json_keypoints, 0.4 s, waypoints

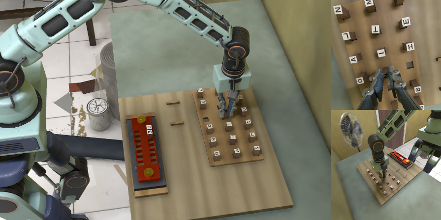R 633 16 66, 0 0 -100, -100 -4 0, 14. Base. Camera 324 -823 1162, 9 62 -78, 99 -15 0
{"arm": {"points": [632.9, 15.6, 186.1, 649.9, 16.4, 66.1, 616.1, 14.9, 66.0]}, "base": [0.0, 0.0, 0.000]}

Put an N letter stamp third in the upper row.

{"arm": {"points": [624.4, 13.7, 244.6, 634.5, 14.2, 124.6, 614.6, 13.3, 124.6]}, "base": [-0.1, 0.0, 0.000]}
